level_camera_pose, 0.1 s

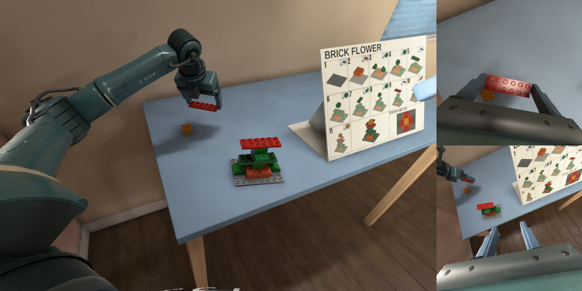R 268 101 222, -12 81 58, 98 1 19, 46. L -46 315 582, 15 90 42, 94 0 -33, 95. Base. Head 29 40. Camera 412, 0 65 76, 100 0 0
R567525306488581558598501519046 L489579396515590542594500467095 B500500500 E500500

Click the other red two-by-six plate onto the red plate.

L494576388521590538588499452085
